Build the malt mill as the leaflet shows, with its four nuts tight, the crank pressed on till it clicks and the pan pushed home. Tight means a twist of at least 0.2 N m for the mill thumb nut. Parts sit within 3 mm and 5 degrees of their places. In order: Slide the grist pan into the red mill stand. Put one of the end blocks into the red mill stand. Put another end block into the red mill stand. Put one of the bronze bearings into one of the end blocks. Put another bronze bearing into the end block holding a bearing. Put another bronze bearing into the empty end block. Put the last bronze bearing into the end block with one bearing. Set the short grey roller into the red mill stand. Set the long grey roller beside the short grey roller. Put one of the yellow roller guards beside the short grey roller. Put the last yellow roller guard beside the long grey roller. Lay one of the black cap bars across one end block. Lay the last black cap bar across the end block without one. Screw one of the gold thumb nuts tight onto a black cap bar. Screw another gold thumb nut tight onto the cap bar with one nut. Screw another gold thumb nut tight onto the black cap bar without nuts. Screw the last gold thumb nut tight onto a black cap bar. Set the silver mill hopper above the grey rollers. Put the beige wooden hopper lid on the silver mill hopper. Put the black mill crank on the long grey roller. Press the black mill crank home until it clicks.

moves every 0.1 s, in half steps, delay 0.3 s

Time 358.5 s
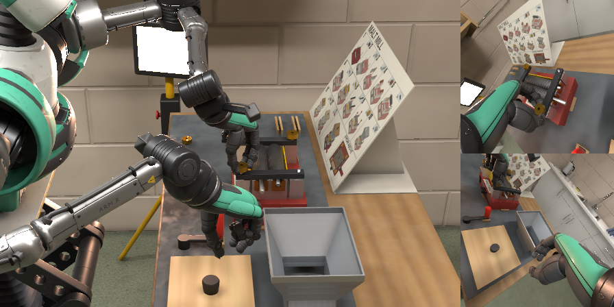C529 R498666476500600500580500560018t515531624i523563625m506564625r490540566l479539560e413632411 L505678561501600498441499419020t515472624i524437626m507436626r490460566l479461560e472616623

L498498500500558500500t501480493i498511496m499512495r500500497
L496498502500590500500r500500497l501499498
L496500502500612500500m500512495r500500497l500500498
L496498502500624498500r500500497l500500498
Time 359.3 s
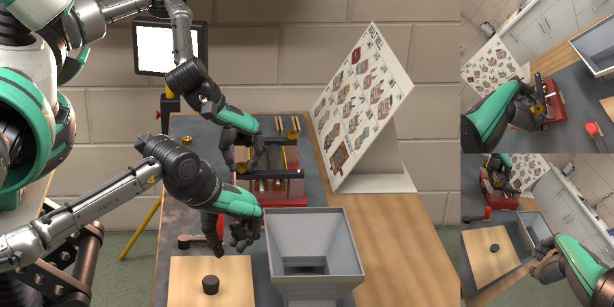C529 R498666476500600500580500560018t515531624i523563625m506564625r490540566l479539560e413632411 L505679561500600499401500485016t516469623i524438625m506437625r490460560l479460555e461614640

L498498500498588498500t500481494r499499499l500499498e477500516
L498498500498584498500
L498498500498582498500
L500498500498582498500r500498499
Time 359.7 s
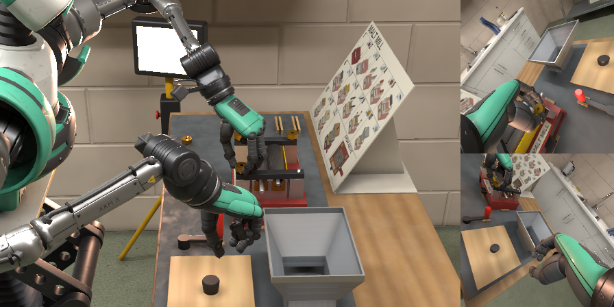C529 R498666476500600500580500560018t515531624i523563625m506564625r490540566l479539560e413632411 L505679561500600500419500558016t516469623i524438625m506437625r491459557l479459553e450615651

L500498500498584498500
L500498500500594498500
L500498500500608498500
L500498498500618500500
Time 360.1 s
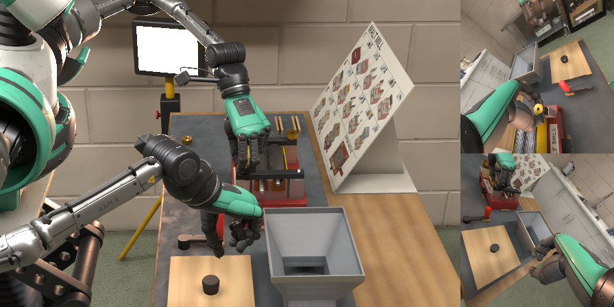C529 R498666476500600500580500560018t515531624i523563625m506564625r490540566l479539560e413632411 L505679561501600499464501593016t515469624i524439625m506437625r490458556l478458551e450617652

L500498498500622500500e572514421
L500498498500626498500
L498498498500626498500i498509497m499511495e563498404
L498498498500610498500t500490497i499504499m500505498
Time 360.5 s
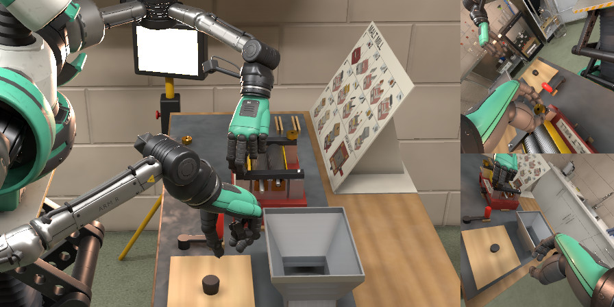C529 R498666476500600500580500560018t515531624i523563625m506564625r490540566l479539560e413632411 L505679561501600499536501593016t515470624i524439625m506437625r490457556l478458551e460624643

L498498498502586498500t499500500i500499500m500499500
L498498498502554498500t499501500
L500498498504524498500t499501500i500498500m500498500
L500500500t499500499i500498500m500497500
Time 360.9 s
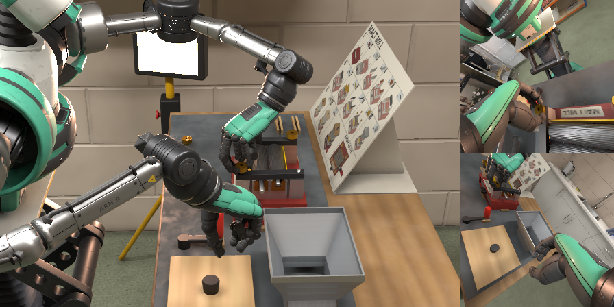C529 R498666476500600500580500560018t515531624i523563625m506564625r490540566l479539560e413632411 L505679561501600497594500535017t516470624i523439625m506438625r490457556l478458551e471625625

Lt499501499i500497500m500496500
L500500500500500500500t498504500i500495500m500494500r500501502l501502502
Li500495500r500502506l500502505
L500500502500496500500t499502500r500501504l501502505
